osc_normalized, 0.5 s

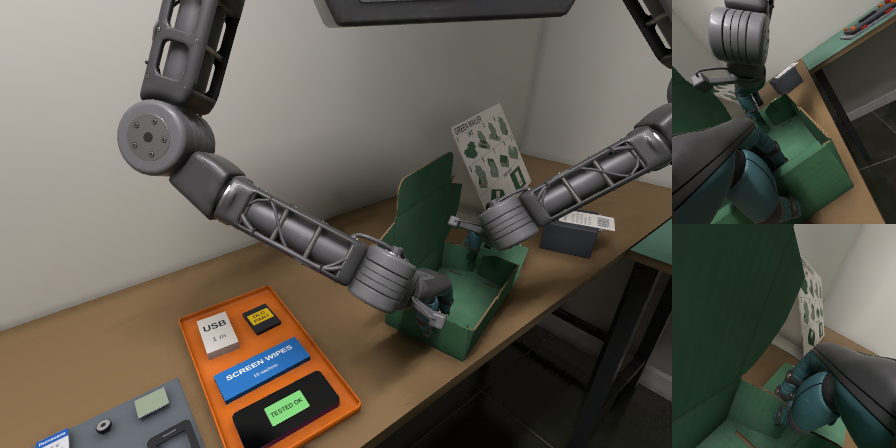R 90 -160 54, 32 8 -94, 82 -52 24, 0, tips 14 41 124, 25 52 126, 5 54 125, -10 43 56. L -100 -6 46, 14 -16 -98, -65 73 -22, 16, tips 15 -25 124, 22 -55 122, 5 -55 121, -11 -49 65. Base. Camera -587 214 513, 88 -10 -46, -13 -99 -4

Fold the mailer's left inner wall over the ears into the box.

[0.000, 0.000, 0.000, 0.000, 0.000, 0.000, 1.00, 0.000, 0.000, 0.000, 0.000, 0.000, 0.000, 0.000, 0.000, 0.000, 0.000, 0.000, 0.000, -0.052, 0.021, -0.030, 0.083, 0.072, 0.014, 0.99, -0.014, 0.052, 0.031, -0.002, 0.018, -0.003, 0.000, 0.025, -0.006, -0.005, -0.003, -0.006, 0.000, 0.000, 0.000]
